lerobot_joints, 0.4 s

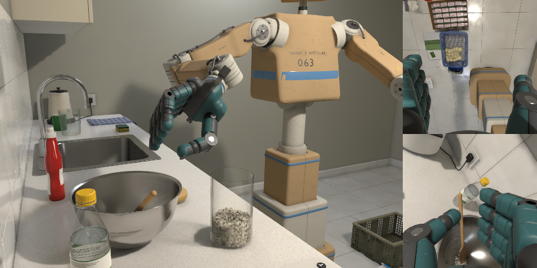R joints 2 67 93 12 -66 119, 526 -770 261, 49 -72 -49, -43 -69 59, 31, tips 0 -30 181, 43 27 183, 14 27 183, -14 27 183, -43 27 183. L joints 49 13 56 15 -103 97, 653 241 101, 0 0 -100, 0 -100 0, 156, tips 0 97 180, 43 -93 183, 14 -93 183, -14 -93 183, -43 -93 183. Torso joints 691. Camera 1159 -1004 425, -88 41 -22, 43 90 0
{"right_j1.pos": 2.4, "right_j2.pos": 67.2, "right_j3.pos": 93.4, "right_j4.pos": 11.6, "right_j5.pos": -65.8, "right_j6.pos": 118.8, "right_grip.pos": 20, "right_thumb_x.pos": 0.0, "right_thumb_y.pos": -30.2, "right_thumb_z.pos": 180.6, "right_index_x.pos": 42.7, "right_index_y.pos": 27.0, "right_index_z.pos": 183.3, "right_middle_x.pos": 14.2, "right_middle_y.pos": 27.0, "right_middle_z.pos": 183.3, "right_ring_x.pos": -14.2, "right_ring_y.pos": 27.0, "right_ring_z.pos": 183.3, "right_little_x.pos": -42.7, "right_little_y.pos": 27.0, "right_little_z.pos": 183.3, "left_j1.pos": 49.1, "left_j2.pos": 12.8, "left_j3.pos": 55.6, "left_j4.pos": 14.7, "left_j5.pos": -103.0, "left_j6.pos": 96.9, "left_grip.pos": 100, "left_thumb_x.pos": 0.0, "left_thumb_y.pos": 96.6, "left_thumb_z.pos": 180.2, "left_index_x.pos": 42.7, "left_index_y.pos": -93.4, "left_index_z.pos": 183.4, "left_middle_x.pos": 14.2, "left_middle_y.pos": -93.4, "left_middle_z.pos": 183.4, "left_ring_x.pos": -14.2, "left_ring_y.pos": -93.4, "left_ring_z.pos": 183.4, "left_little_x.pos": -42.7, "left_little_y.pos": -93.4, "left_little_z.pos": 183.4, "t1.pos": 690.8}

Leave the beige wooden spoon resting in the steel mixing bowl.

{"done": true}
